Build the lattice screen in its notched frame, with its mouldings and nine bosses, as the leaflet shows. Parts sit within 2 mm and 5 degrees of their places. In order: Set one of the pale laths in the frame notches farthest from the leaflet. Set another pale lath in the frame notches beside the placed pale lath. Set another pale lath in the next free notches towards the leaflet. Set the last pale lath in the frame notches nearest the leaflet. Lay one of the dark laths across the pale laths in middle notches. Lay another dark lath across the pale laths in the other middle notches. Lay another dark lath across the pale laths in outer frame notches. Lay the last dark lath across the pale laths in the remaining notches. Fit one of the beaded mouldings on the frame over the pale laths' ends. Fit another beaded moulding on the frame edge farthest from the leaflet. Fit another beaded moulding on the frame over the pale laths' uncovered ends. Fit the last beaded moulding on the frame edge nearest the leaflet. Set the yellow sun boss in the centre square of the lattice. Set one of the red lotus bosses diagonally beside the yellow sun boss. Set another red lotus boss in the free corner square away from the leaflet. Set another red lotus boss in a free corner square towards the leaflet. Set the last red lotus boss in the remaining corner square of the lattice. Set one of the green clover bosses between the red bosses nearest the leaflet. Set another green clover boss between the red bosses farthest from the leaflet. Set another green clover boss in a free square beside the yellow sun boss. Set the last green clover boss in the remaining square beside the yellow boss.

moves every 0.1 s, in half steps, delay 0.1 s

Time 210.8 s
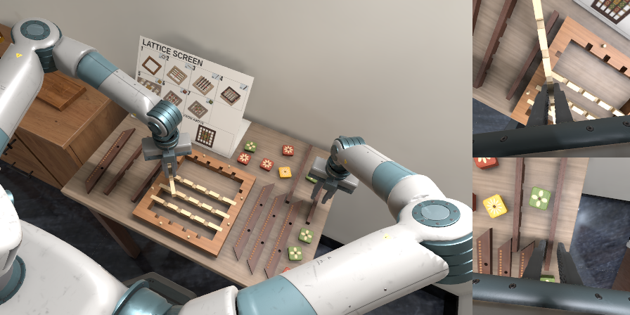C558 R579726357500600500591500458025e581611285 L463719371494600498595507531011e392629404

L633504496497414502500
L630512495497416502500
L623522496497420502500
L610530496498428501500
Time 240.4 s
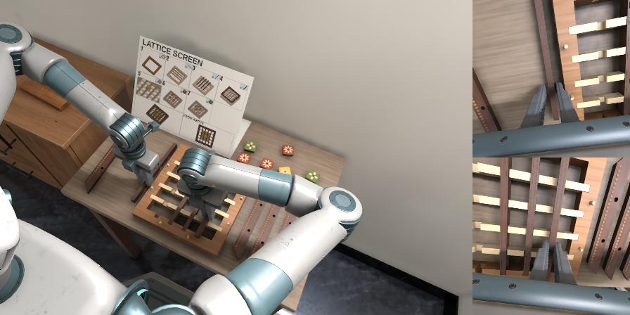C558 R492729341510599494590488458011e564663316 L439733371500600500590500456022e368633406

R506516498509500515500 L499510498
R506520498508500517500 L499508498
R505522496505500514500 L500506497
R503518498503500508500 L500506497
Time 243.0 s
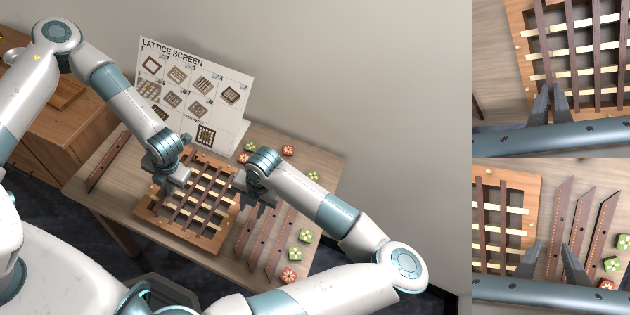C558 R525724343499600499590501457043e584655283 L460724357490599505590512458011e403626401

hold
hold
hold
hold
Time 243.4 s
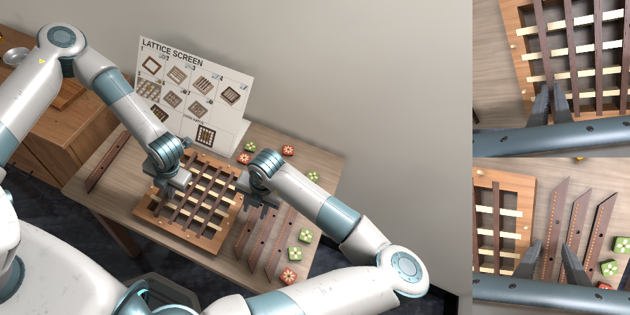C558 R527726343500600500590500457043e585656282 L460727357490599504590511458011e404629401

R497504500 L497502500
R497510500 L497506500
R497514500 L498506497
R497516500 L496506495
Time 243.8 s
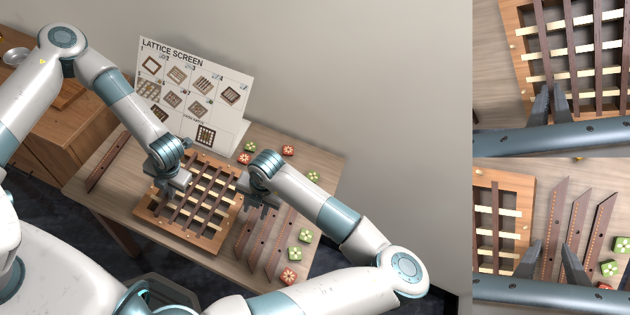C558 R527726343500600500590500457043e585656282 L460728357490599504590511458011e404629402

R497518500e500504500 L498502494
R499518498 L497502492
R499518498 L500500493
R497516500 L504500495
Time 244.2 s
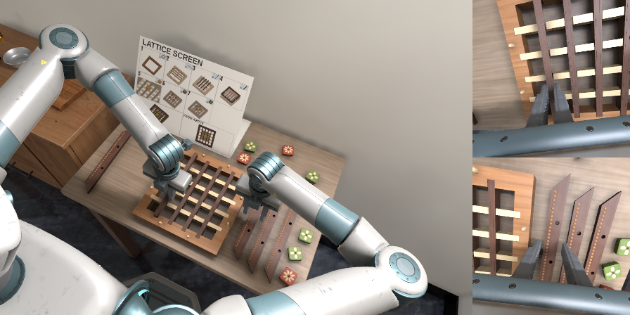C558 R527730343500600500590500457043e585657282 L460729356490599505590511458011e405630401

R496516498 L505500494
R496516498 L506500495
R499516498 L505502496
R499516498 L503504498499500496500
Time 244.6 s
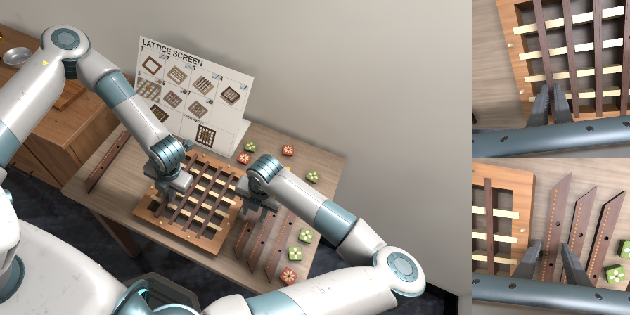C558 R527732343500600500590500457043e584659281 L460729356489599505590512458011e406630401

R500512500 L498510501496500488500
R497510500 L495516504492500483500
R497508500 L492522503491500482500e444522516
R497508500 L491522502495500486500e459520512
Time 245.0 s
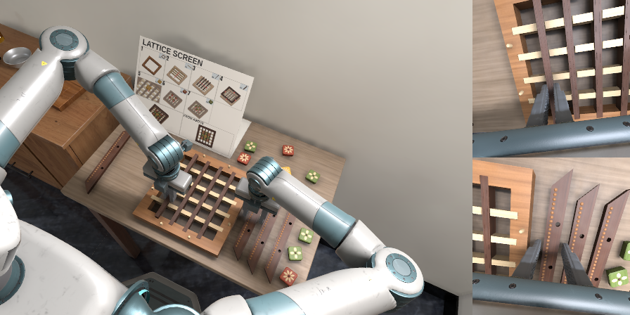C558 R527735343500600500590500457043e584660281 L461730356493600503591507458011e403632402

R497506500 L494516499497500492500
R499506498 L494510499
hold
hold
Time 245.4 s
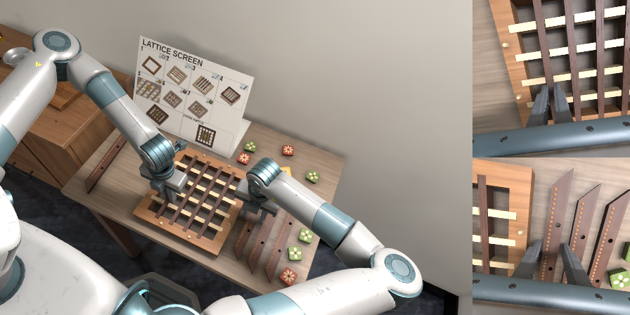C558 R527736343500600500590500457043e584661281 L460733356500600500591500458011e398634403

hold
R497498500500502500460 L496500501500500500514
R497498500500502500460
R497498500500500500464
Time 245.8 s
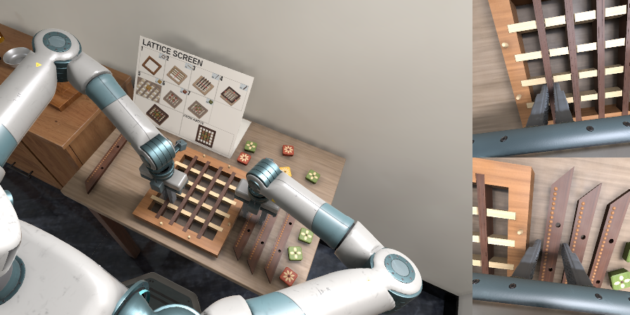C558 R527737343500600500590500457036e584661281 L460733356500600500591500458012e397634404

hold
L499498498
hold
hold
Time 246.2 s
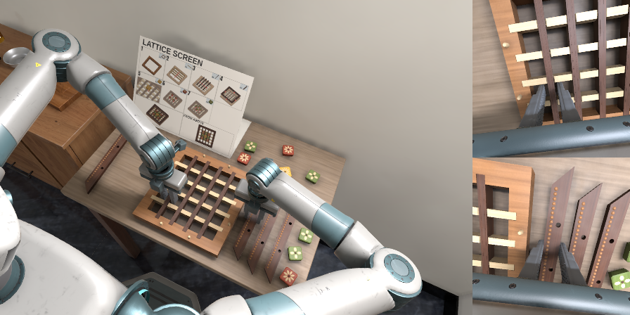C558 R527737343500600500590500457031e584661281 L460734356499600500591500458025e397635404

hold
R497474500 L499474498
R493450500 L494450502
R472418504 L467432520
R448404507 L435432540500498500520
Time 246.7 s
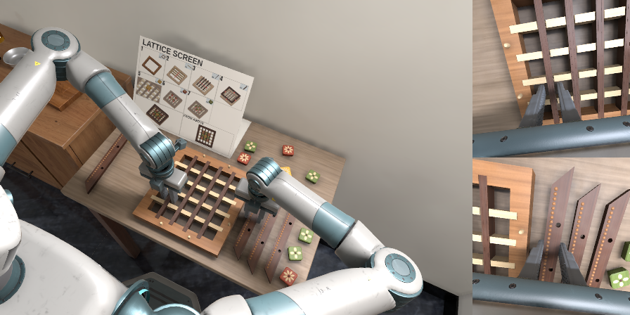C558 R527734343500600500590500457031e584660281 L460731357500600500591500458025e397633404

R420422511502498499500 L404446562e370454512
R405454515 L383462575500496500500e346466507
R420494511500496500500 L375478581500496500500e338478499
R446518509 L375488581500494500500e336488490
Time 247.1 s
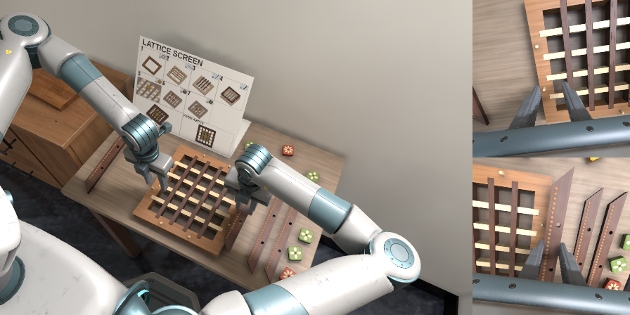C558 R518722345500600500591500458031e582656290 L448722364500600500591500459045e380625405

R474520502 L375494581
R489514499 L375498581501496502500
L375502581501496502500
L375506581501496502500e349510458
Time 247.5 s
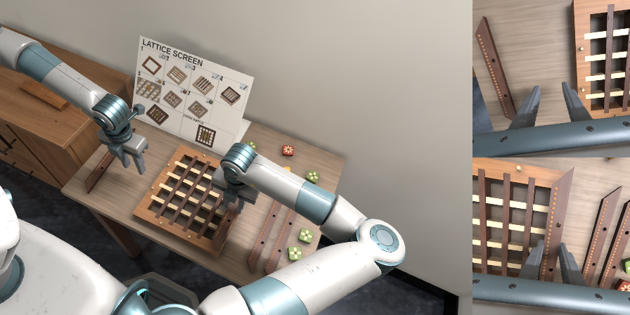C558 R511725346500600500591500459031e579658295 L429720378500600500592500461045e353624403

L380512577e363512454
L391518571501496502500e385514455
L415524553501496502500e418514465
L441524538e449516476
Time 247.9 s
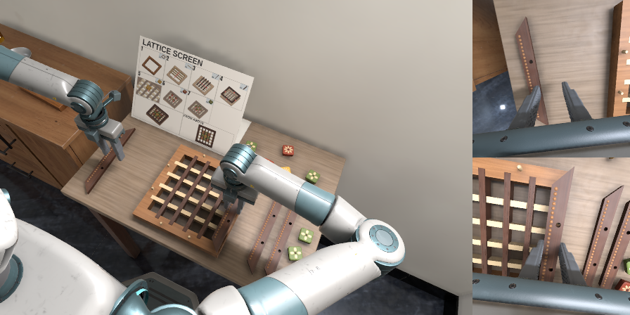C558 R511725346500600500591500459031e579658295 L410722390500600500593500463045e330626396

L467518520
hold
hold
hold
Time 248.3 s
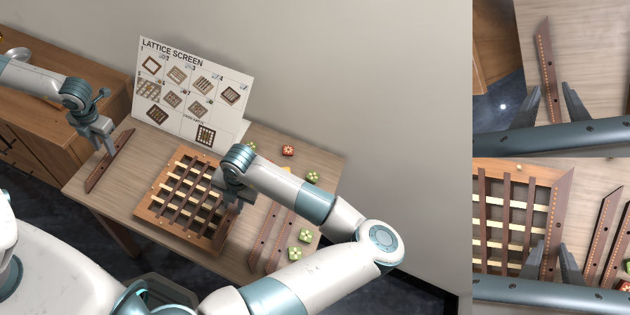C558 R511725346500600500591500459031e579658295 L403726395500600500593500464045e323628392

hold
R500502497
R502504499
R502508499
R502508499
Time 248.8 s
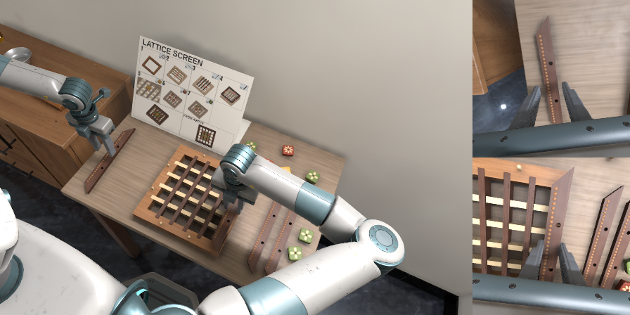C558 R511725346500600500591500459031e579659295 L402726395500600500593500464045e323628392

R500510497
R499512498
R499512498
R499516498
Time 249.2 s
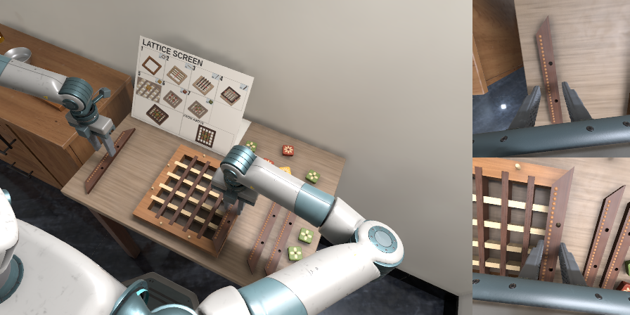C558 R511727346500600500591500459031e579659295 L403726395500600500593500464045e323628392

R499516498
R499516498500502503514
hold
R499510498
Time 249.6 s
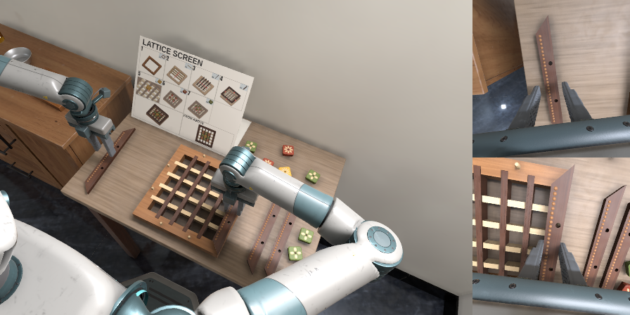C558 R511728346501600500591499459042e578660295 L402726395500600500593500464045e323628392

hold
hold
L499498498
hold
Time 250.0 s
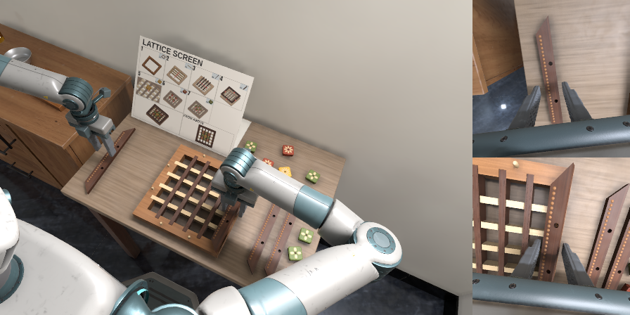C558 R511729346500600500591500458045e579661295 L403726395500600500593500464045e323628392

hold
R499496498495500486500
R500494497486500473500
R499490498482500461500e444482604
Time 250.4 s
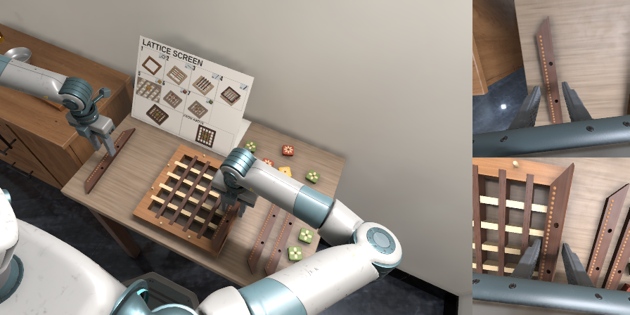C558 R511729346501600500591499458045e578661295 L403726395500600500593500464045e323628392

R500490500479500456500e435464616
R498488501480500455500e429448618
R500490500480500455500e425444613
R499490498486500468500e439460582
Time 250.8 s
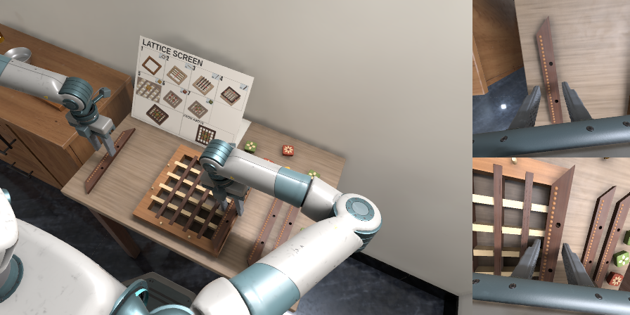C558 R511728346522597490588476460045e569656312 L402726395500600500593500464045e323628392

Re464478545
R500496497497500492500
hold
hold
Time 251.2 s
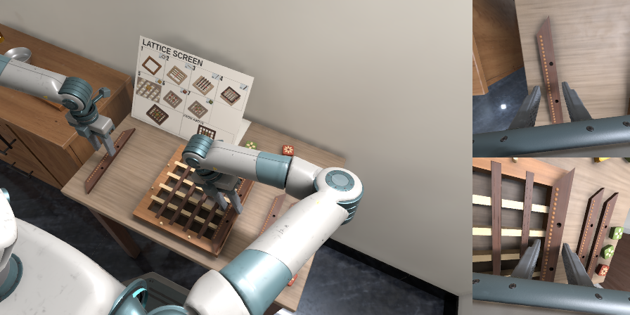C558 R510727346536592483584461462045e562651322 L402726395500600500593500464045e323628392

R502498499500500500460
R502498499500500500460
R499498498501500502468
hold
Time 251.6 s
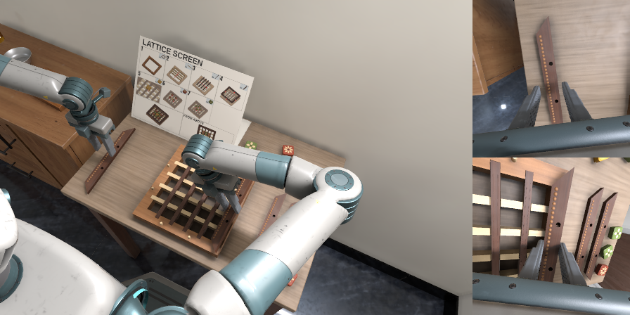C558 R511727346536592483583460462031e562651322 L402726395500600500593500464045e323628392

hold
R500500497500500500500
hold
hold
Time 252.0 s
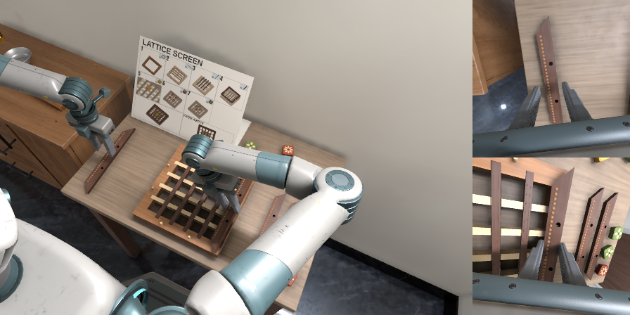C558 R510727346536592484584461462031e562651322 L402726395500600500593500464045e323628392

R499494498e498490504
R497490500501500502500e501474504
R497488500507500515500e521464481
R500488497514500527500e548468448
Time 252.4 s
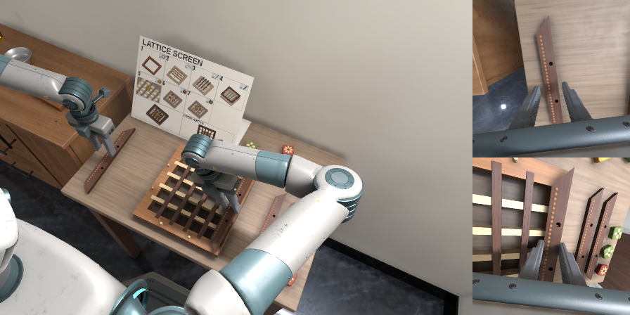C558 R510727347535592484584461462031e562650322 L402726395500600500593500464045e323628392

R502490496518500539500
R505492494520500543500
R505494496521500544500e575520387
R505492496520500543500
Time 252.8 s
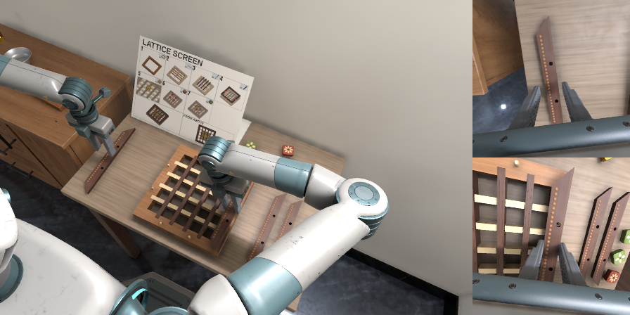C558 R510726346517598492589481459031e570646312 L402726395500600500593500464045e323628392

R503494498516500531500
hold
hold
hold
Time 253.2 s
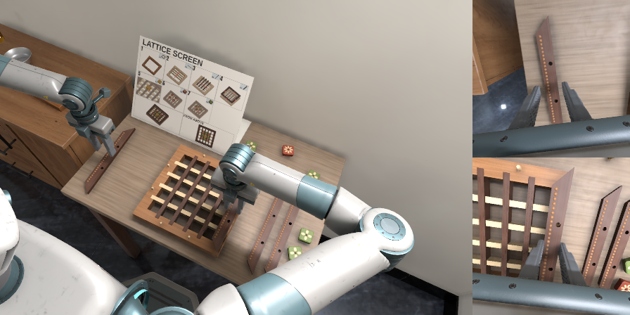C558 R511725346501600500591499458031e579649298 L403726395500600500593500464045e323628392

hold
R499498498
R500500497501500502500
R503502498
R505506496
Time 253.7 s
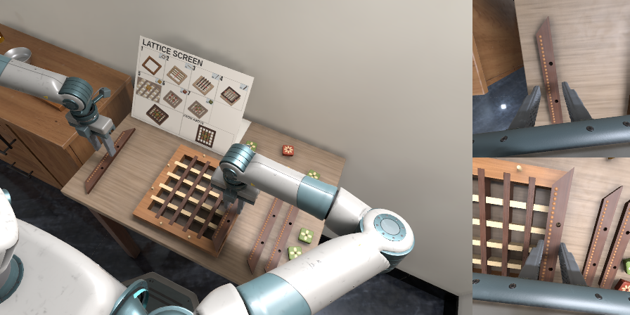C558 R511725346500600500591500458031e579649297 L402726395500600500593500464045e323628392

R505508496
R503510498
R500510497
R499512498
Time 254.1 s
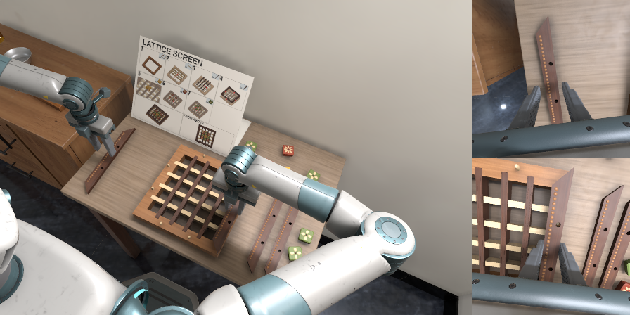C558 R511726346500600501591500458031e580650296 L403726395500600500593500464045e323628392

R499512498
R499512498
R499508498
R499504498500500500514
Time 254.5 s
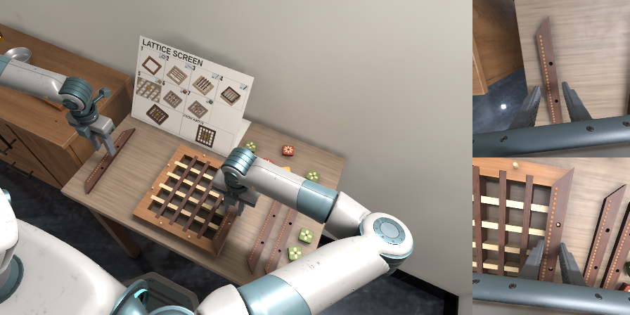C558 R511728346500600501591500458031e580651296 L402726395500600500593500464045e323628392

hold
R500502497501500502500
hold
hold
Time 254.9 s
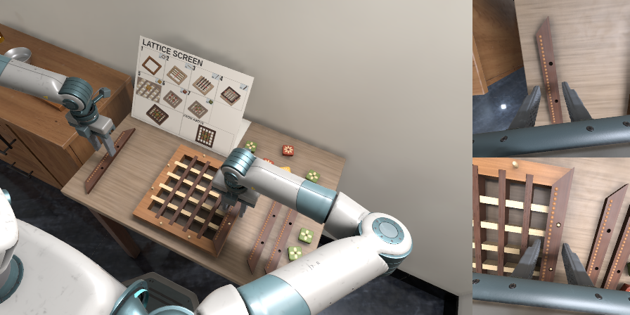C558 R511729346500600501591501458045e580652296 L402726395500600500593500464045e323628392

R499498498500500500500
hold
hold
hold
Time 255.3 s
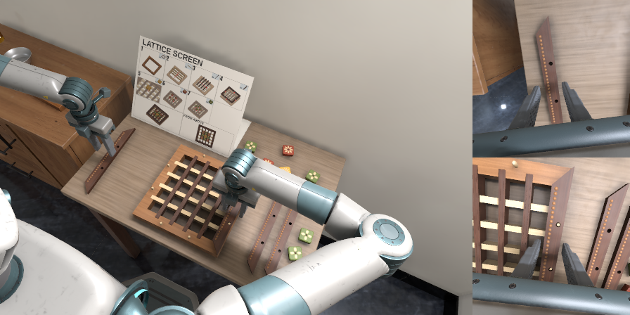C558 R511729346499600501591501459045e580652296 L402726395500600500593500464045e323628392

hold
R503480498
R508462494
R535448483
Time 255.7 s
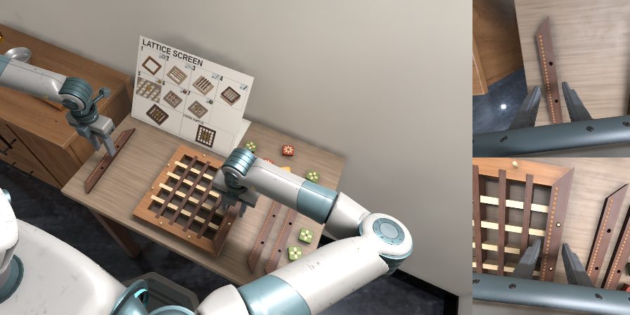C558 R511728346499600501591501459045e580652296 L402726395500600500593500464045e323628392

R564448468
R593462454
R607480445499502498500
R605500447
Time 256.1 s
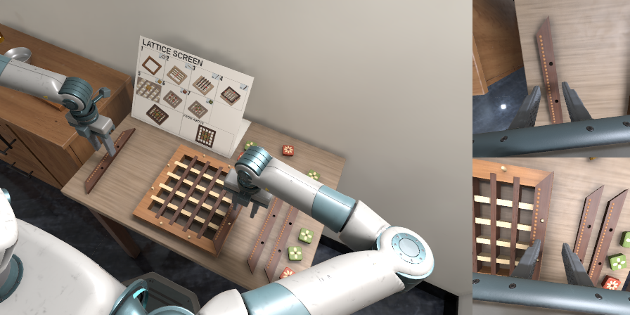C558 R521721342499600501591501459045e584647287 L402726395500600500593500464045e323628392

R594514455
R568526467
R544530479
R520522487
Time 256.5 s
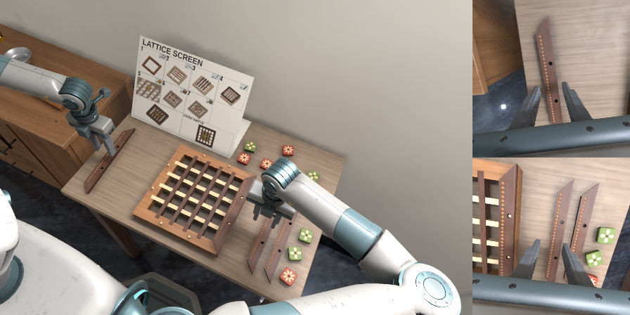C558 R535723335500600500591500458045e589646271 L403726395500600500593500464045e323628392

R510512493
hold
hold
hold
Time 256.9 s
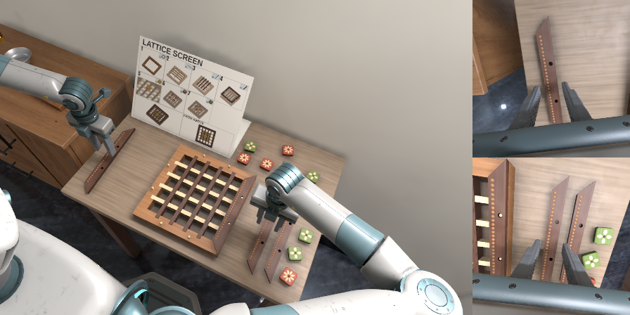C558 R537726334500600500591500458045e589648268 L403726395500600500593500464045e323628392

R499516498
R499534498
R499550498
R499552498
R500544500
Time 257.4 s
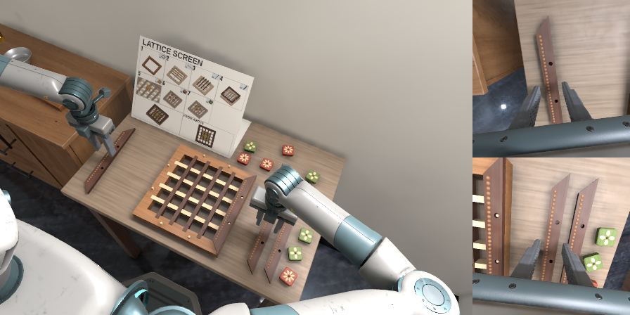C558 R537730334500600500591500458045e589650268 L403726395500600500593500464045e323628392

R499534498e498510507
R499520498
R499510498
hold
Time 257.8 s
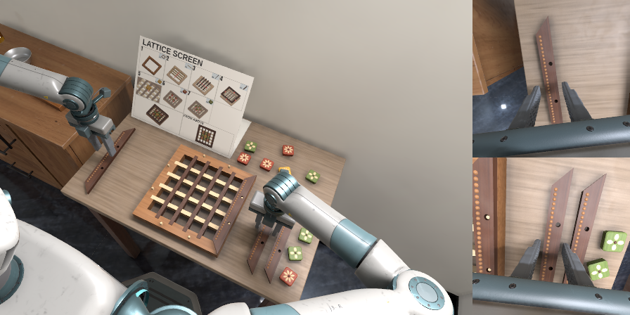C558 R537736334500600500591500458045e589652268 L403726395500600500593500464045e323628392

R500500500500500500460
R499498498500500500460
R499498498500500500462
hold
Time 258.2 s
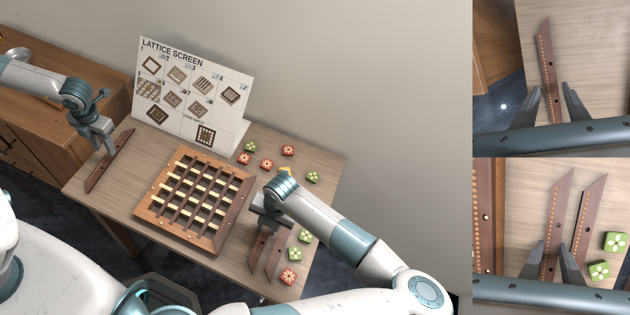C558 R537737334500600500591500458031e589652269 L403726395500600500593500464045e323628392

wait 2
R499476498
R493452498500504500500
R468428497500522500500
R434418496500542500500
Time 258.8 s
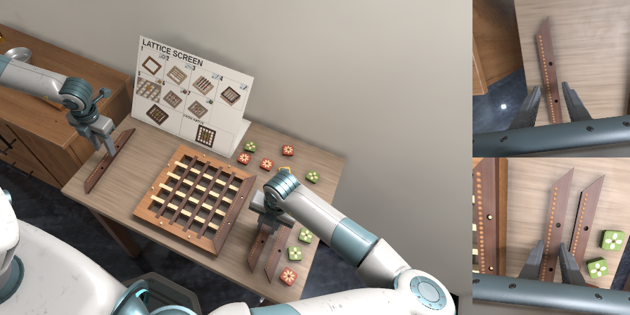C558 R537733334500600500590500457031e589651268 L403726395500600500593500464045e323628392

R401426493500562500500
R383440492500576500500
R373456489498582501500e469500604
R370466489498584501500e459502617
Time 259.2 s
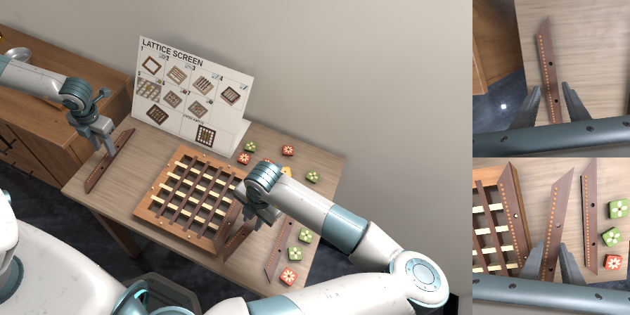C558 R522722333501600500572500430031e587648276 L403726395500600500593500464045e323628392

R369474490500584500500
R369482490500586500500
R369488490501586502500
R369492490501586502500
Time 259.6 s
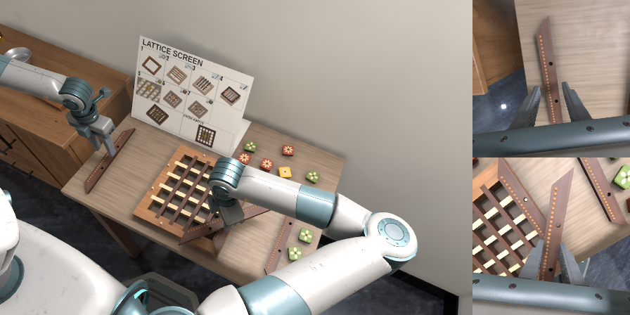C558 R502718332501600500533500406031e580649296 L403726395500600500593500464045e323628392

R370498492501586502500
R370504489500586500500
R377516491500582500500
R389524490501574502500
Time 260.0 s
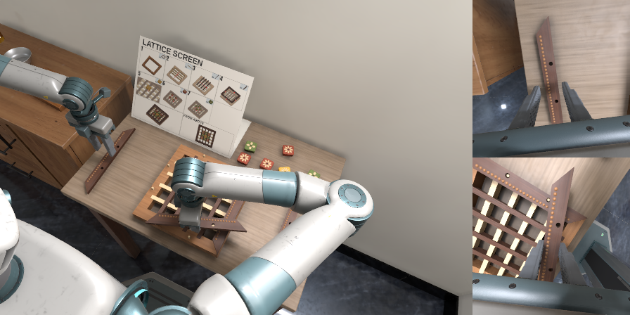C558 R482718331501600500488500401031e567654316 L402726395500600500593500464045e323628392

R418534492501554502500e427546559
R448536495501534502500
R476528496
hold
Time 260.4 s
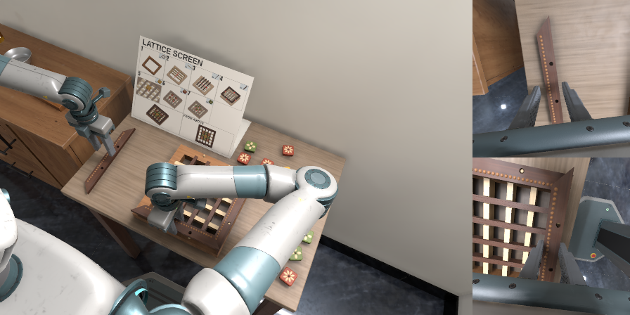C558 R469723330501600500460500408031e553662328 L402726395500600500593500464045e323628392

hold
hold
hold
hold
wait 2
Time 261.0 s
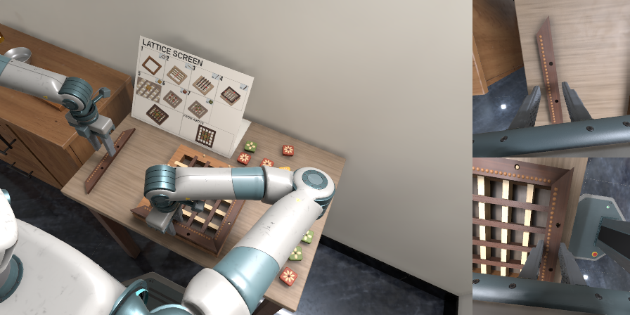C558 R468725330501600500459500409031e552663329 L402726395500600500593500464045e323628392

R502498496
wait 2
R502504496500502500500 L500508497
R500508497 L500520497
R500510497 L500528497
R500510497 L502532499
R502510499 L502532499
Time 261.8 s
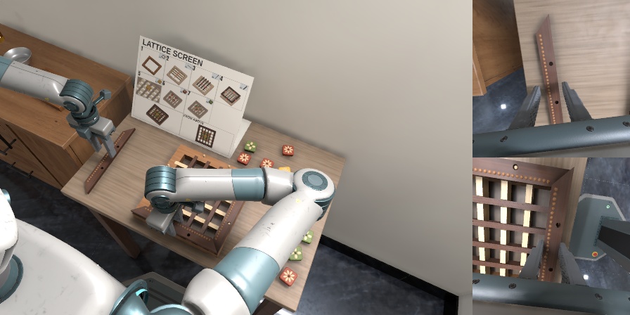C558 R468726330501600500458500409031e552664328 L402728395500600500593500464045e324629393

R502512499 L500532497
R502512499 L500526497
R502512499 L500524497
R500510497 L500518497
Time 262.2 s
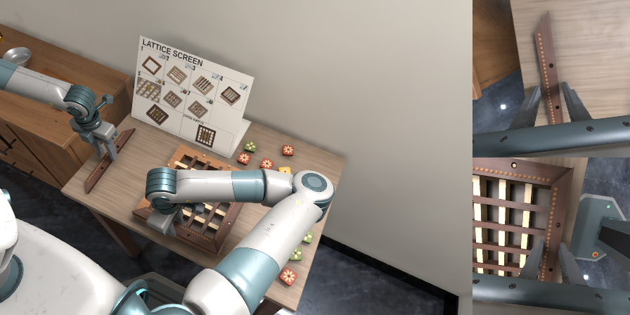C558 R468728330501600500458500409031e552666328 L402733395500600500593500464045e325632393

L502516499
hold
hold
L500500497
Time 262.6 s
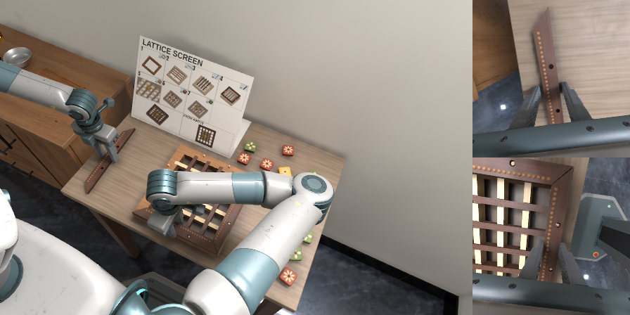C558 R468729330500600500458500409031e552667327 L402736395500600500593500464045e325634394

R502500499500500500514 L500498497500500500460
L500498497500500500460
L500498497500500500460
L500498497500500500490
